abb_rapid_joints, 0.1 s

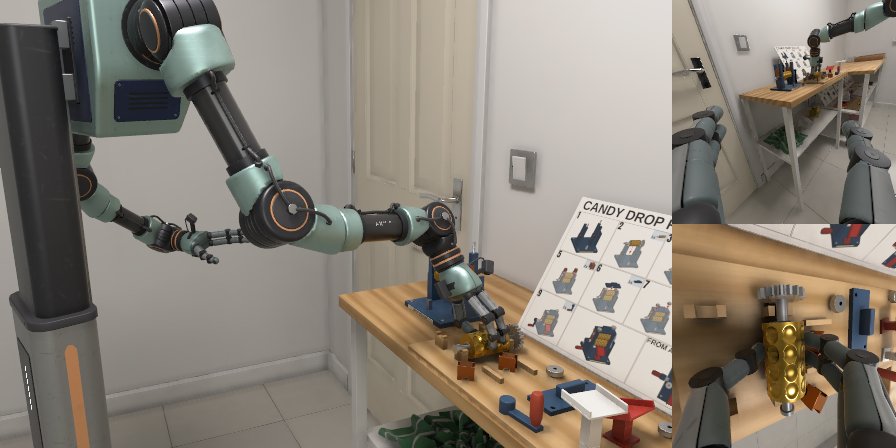R joints 11 21 73 -10 -75 102, 494 -513 888, 12 -50 -85, -25 -85 47, 37, tips 0 -27 145, 12 27 146, -12 27 147. L joints -12 24 64 -54 79 132, 373 225 931, 44 -90 -2, -88 -43 -19, 126, tips 0 75 145, 12 -74 147, -12 -74 147. Torso joints 886. Base. Camera -317 -1098 1339, 60 76 -23, 78 -62 -2
T_ROB_R: MoveAbsJ [10.6,20.8,73.1,-9.8,-75.3,101.9], vmax, fine, tool0;
T_ROB_R: g_MoveTo 37.1;
T_ROB_R: Set_thumb [0.0,-27.3,145.2];
T_ROB_R: Set_index [11.5,27.3,146.3];
T_ROB_R: Set_middle [-11.5,26.6,146.6];
T_ROB_L: MoveAbsJ [-12.1,23.9,63.5,-53.7,78.8,132.3], vmax, fine, tool0;
T_ROB_L: g_MoveTo 126.1;
T_ROB_L: Set_thumb [0.0,75.2,145.4];
T_ROB_L: Set_index [11.5,-74.1,146.5];
T_ROB_L: Set_middle [-11.5,-74.1,146.5];
Set_torso [885.5];
Set_base [0.0,0.0,0.0];

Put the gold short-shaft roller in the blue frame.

T_ROB_R: MoveAbsJ [10.2,20.9,74.0,-9.8,-75.7,101.9], vmax, fine, tool0;
T_ROB_R: g_MoveTo 21.3;
T_ROB_R: Set_thumb [0.0,5.9,130.1];
T_ROB_R: Set_index [11.5,0.1,137.2];
T_ROB_R: Set_middle [-11.5,-0.5,136.5];
T_ROB_L: MoveAbsJ [-12.2,23.9,63.5,-53.6,78.8,132.2], vmax, fine, tool0;
Set_base [-0.2,-0.1,0.0];
